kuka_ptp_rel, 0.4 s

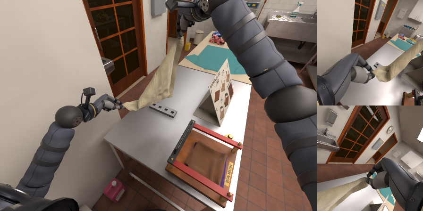R joints 89 2 -50 67 41 -71 27, 703 75 525, 38 19 -91, 81 40 42, 0, tips 16 40 124, 17 55 125, 7 45 63, -10 43 56, -22 41 51. L joints -6 35 15 132 40 -65 70, 496 283 270, 46 -65 -61, -81 -58 0, 0, tips 15 -38 125, 17 -52 126, 7 -45 63, -10 -43 56, -22 -42 51. Torso joints 795. Base. Head 14 45. Camera 129 20 689, 69 17 -71, 24 -97 0

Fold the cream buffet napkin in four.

R: PTP_REL {A1 -3.54, A2 0.06, A3 -1.38, A4 -2.43, A5 -3.40, A6 2.61, A7 1.59}
L: PTP_REL {A1 5.17, A2 9.55, A3 3.26, A4 -1.12, A5 7.25, A6 -9.72, A7 -0.44}
